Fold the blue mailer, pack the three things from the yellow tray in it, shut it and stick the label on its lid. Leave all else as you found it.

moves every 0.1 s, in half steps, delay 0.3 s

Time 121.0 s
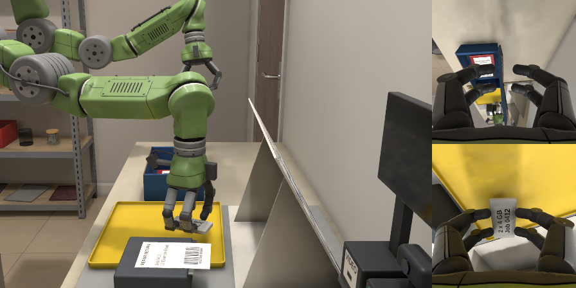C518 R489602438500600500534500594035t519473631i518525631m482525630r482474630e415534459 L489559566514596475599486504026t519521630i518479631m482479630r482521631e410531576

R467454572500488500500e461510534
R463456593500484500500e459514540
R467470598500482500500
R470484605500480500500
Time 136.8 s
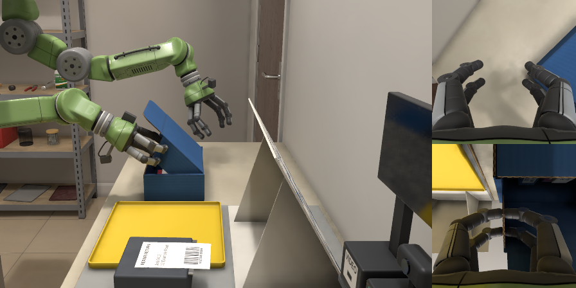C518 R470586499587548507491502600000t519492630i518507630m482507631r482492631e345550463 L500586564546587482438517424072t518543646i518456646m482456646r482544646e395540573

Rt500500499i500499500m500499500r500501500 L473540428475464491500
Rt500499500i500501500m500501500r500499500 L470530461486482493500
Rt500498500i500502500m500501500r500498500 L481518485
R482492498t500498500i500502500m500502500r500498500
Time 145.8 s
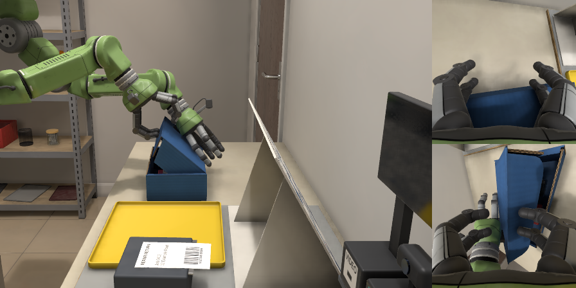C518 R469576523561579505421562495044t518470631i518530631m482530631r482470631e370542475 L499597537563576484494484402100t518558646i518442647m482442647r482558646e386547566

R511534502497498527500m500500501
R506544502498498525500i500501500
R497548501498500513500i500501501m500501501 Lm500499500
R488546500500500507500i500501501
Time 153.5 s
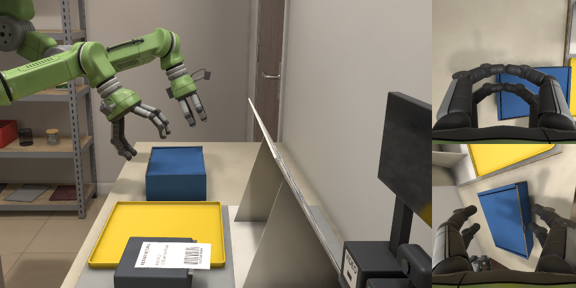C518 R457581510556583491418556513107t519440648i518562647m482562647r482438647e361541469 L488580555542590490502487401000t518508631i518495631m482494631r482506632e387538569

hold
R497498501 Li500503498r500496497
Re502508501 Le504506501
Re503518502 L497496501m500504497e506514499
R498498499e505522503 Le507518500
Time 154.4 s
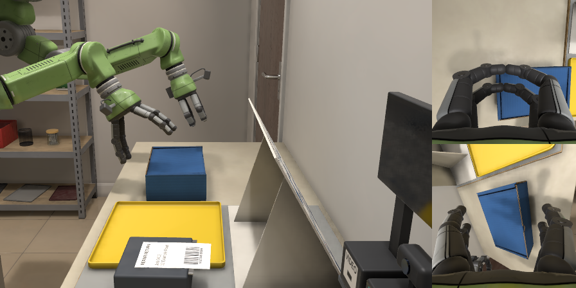C518 R457581510556583491418556513126t519426647i518574646m482574647r482426647e362544469 L488580555542590490502487401000t518508631i518496631m482494631r482506631e388540569

Li500502498
Re501500503 Lr500497498e503500499
hold
R500498500
R504498486498506499500t500504500i500496500m500496500r500504500
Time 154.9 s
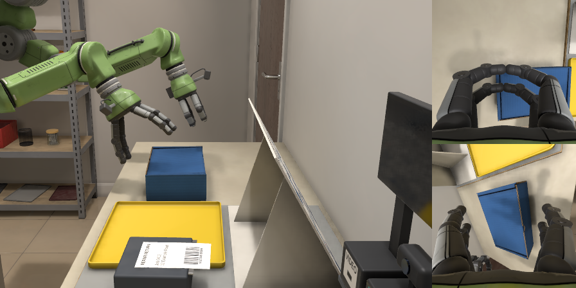C518 R457582510556583491418556513126t519426647i518574646m482574647r482426647e362547469 L488580555542590490502488401000t518508630i518495630m482493631r482506631e388543569

R518494447494526494500t500509500i500490500m500490500r500510500 Lr500498498
R532490411493544488500t500511500i500488500m500489500r500512500 Lm500502498
R539488397493550486500t500510500i500489500m500489500r500511500 Lt500499499
R540488395490552486500t500507500i500489500m500489500r500511500
R539488394490554486500t500506500i500488500m500489500r500511500
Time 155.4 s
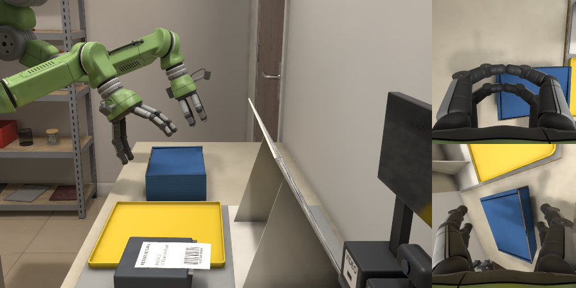C518 R459581504556582485421558519123t519430647i518570647m482570647r482430647e363547470 L488580555542590490502487401000t518508630i518495630m482494630r482506631e388543569

R540490395488552485500t500505500i500488500m500489500r500511500
R544494397488552485500t500506500i500488500m500489500r500511500
R547498399490552486500t500507500i500488500m500489500r500511500
R550506401488550490500t500508500i500488500m500489500r500511500
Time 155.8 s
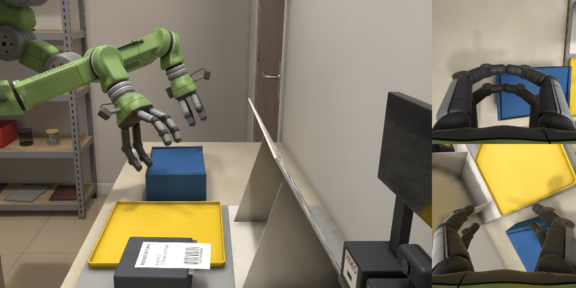C518 R468579481553575459439567543097t519442647i518555647m482556647r482445647e367548473 L488580555542590490502488401000t518509630i518496630m482493630r482506630e388543569

R555514402487546494500t500508500i500488500m500489500r500511500
R560520405486546496500t500509500i500488500m500488500r500512500
R561524406486546496500t500509500i500488500m500488500r500512500
R561526406486544496500t500509500i500488500m500487500r500512500
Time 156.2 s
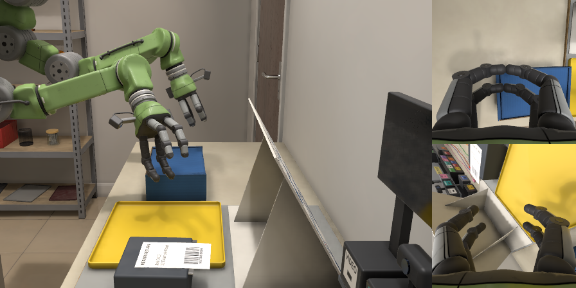C518 R479579455536565433467576556072t519451647i518539647m482541647r482459647e385548478 L488580555542590490502488401000t518509630i518496630m482493630r482506630e388543569

R560526408487542494500t500511500i500489500m500487500r500513500
R554526414489536495500t500512500i500495500m500494500r500506500
R547528421493528496500t500513500i500496500m500495500r500506500
R535530432t500507499i500498499m500497499r500503499
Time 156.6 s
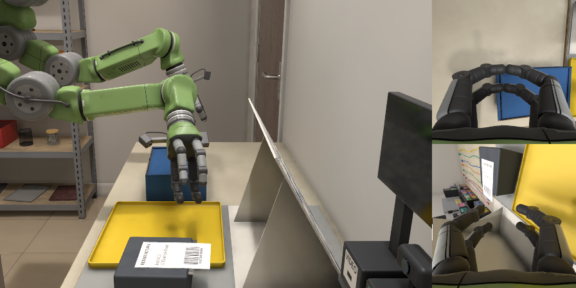C518 R493585434512557419489582556047t519462647i518525647m482527647r482473647e412543477 L488580555542590490502488401000t518509630i518496630m482493630r482506630e388543569

R521526449499502497500t500508497i500486495m500485495r500515495
R508514474t500504500i500499500m500499500r500501500
R500502493t500506499i500493498m500493498r500507498
Rt500498501i500506502m500506502r500494502
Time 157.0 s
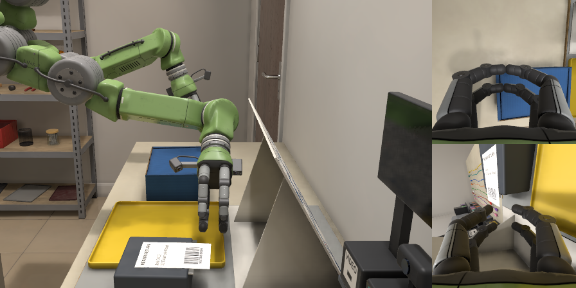C518 R501591419499553415500585553030t519475647i518521647m482521647r482479647e427536473 L489580555542590490502488401000t518509630i518496630m482493630r482506630e388543569

Rt500501500 Lr500498499
Rt500500501
hold
R499498502 Lm500502499
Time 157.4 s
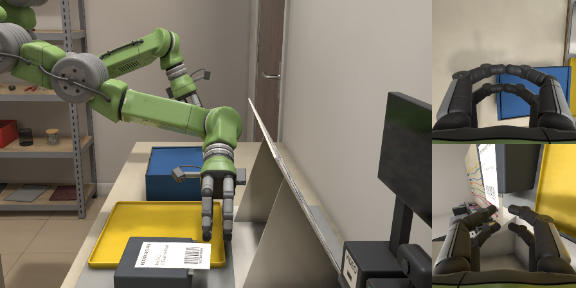C518 R502593416499553415500585553018t519480646i518515645m482515645r482485645e429535471 L488580555542590490502488401000t518509630i518496630m482493630r482506630e388543569

R499498502
hold
hold
hold
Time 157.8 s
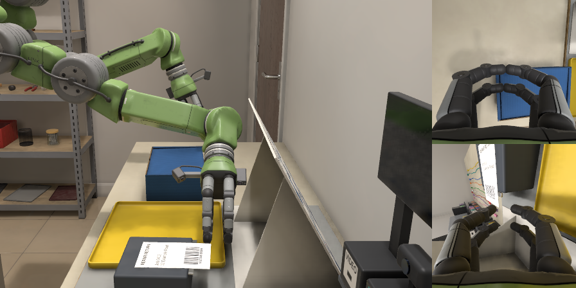C518 R503593416500553415500585553023t519480647i518519646m482519647r482481646e430535471 L488580555542590490502488401000t518509630i518496630m482493630r482506630e388543569

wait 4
R494496501
hold
hold
hold
R498500475500502500500t500502500i500499500m500498500r500502500
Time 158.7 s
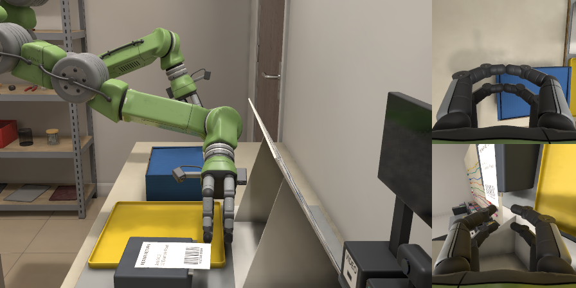C518 R503593416500553415500585553023t519480647i518520646m482520647r482481646e429535471 L488580555542590490502488401000t518509630i518496630m482493630r482506630e388543569

R496504452t500506498i500493498m500492498r500508498
R494502451t500502500i500499500m500498500r500502500
R496500462r500499500 Lr500499499
R497498479t500498501i500502501m500503501r500497501
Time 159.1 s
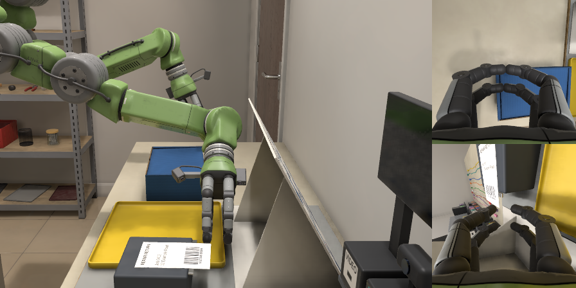C518 R503593414499553415500585553023t519480647i518520646m482519647r482481646e430534470 L488580555542590490502487401000t518509630i518496630m482493630r482506630e388543569

hold
Lr500498499
Rt500503500i500498500m500497500r500502500
Rt500505500i500496500m500495500r500505500
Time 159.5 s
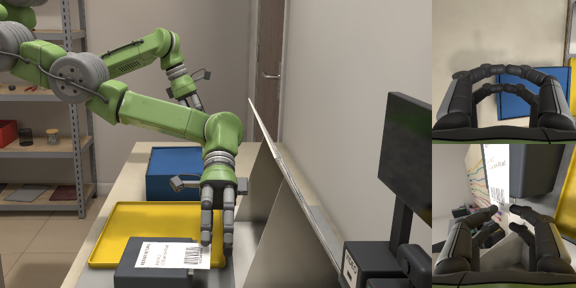C518 R502594405499553415501585553019t519483647i518518646m482517646r482483646e431534466 L488580554542590490502488401000t518509630i518496630m482493630r482507630e388543569

Rt500505500
Rt500505500i500496500m500495500r500505500
Rt500505500i500496500m500495500r500505500
Rt500505500i500496500m500495500r500505500
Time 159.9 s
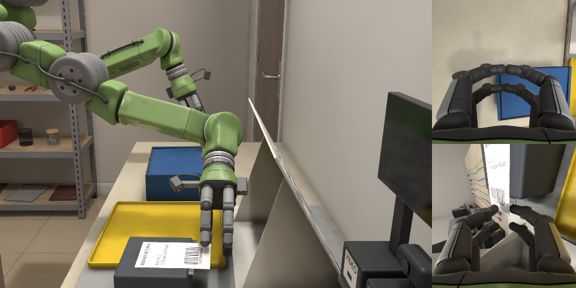C518 R502594405499553415501585553016t519485647i518517646m482516647r482484646e430534466 L488580555542590490502488401000t518509630i518496630m482493630r482507630e388543569

Rt500505500i500496500m500495500r500505500
Rt500505500i500496500m500495500r500505500 Li500503499
Ri500496500m500495500r500505500
Rt500500499i500495500 Lt500498499
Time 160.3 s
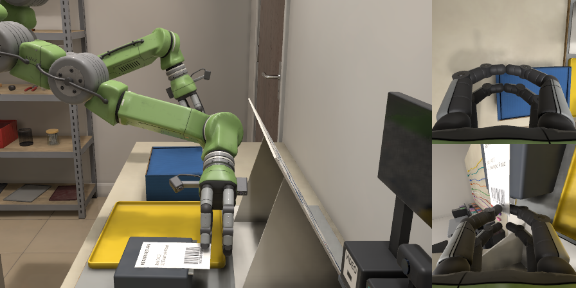C518 R502594405499553415501585553005t519491647i518512646m482510647r482490647e430534466 L488580555542590490502488401000t518509630i518496630m482493630r482507630e388543569

Rt500500499i500494500
Rt500503498i500498499m500496498 Lr500497499
Rt500511496i500491496m500488494r500512494
Rt500517492i500484490m500479488r500521488
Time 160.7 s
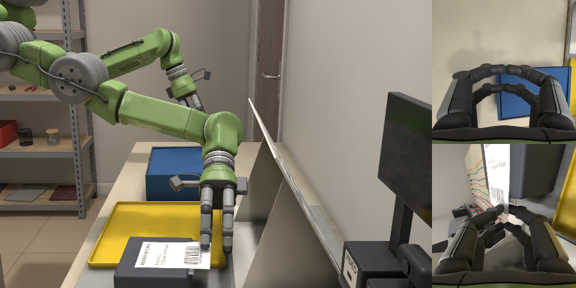C518 R502593406499553415501585553000t519493647i518510647m482507648r482493647e430534466 L488580555542590490502488401000t518509630i518496630m482493630r482507630e388543569

R497496501t500519490i500477487m500474485r500526485
R494488501 Lt500499499i500502499
R493478503
R493470503t500517491
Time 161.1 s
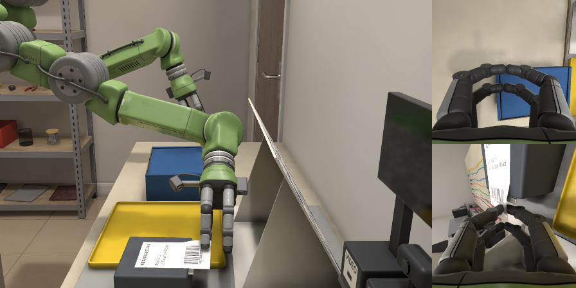C518 R502593405499553415501585553000t519494647i518508646m482505647r482494647e430534466 L488580555542590490502488401000t518508630i518496630m482493630r482506630e388543569

R492464504
R489454510
R488444514
R486440515
